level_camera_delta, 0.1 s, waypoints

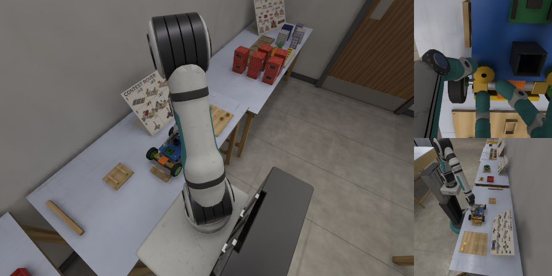R -111 758 527, 0 100 0, -7 0 100, 31, tips 0 -23 146, 113 -37 129, 13 19 147, -14 19 146, -113 -37 129. Base. Camera 1735, 0 81 59, 100 0 0

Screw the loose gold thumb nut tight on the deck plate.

R500501500500477500501t500500500i500501500m500500500r500500500l500501500 B500500500
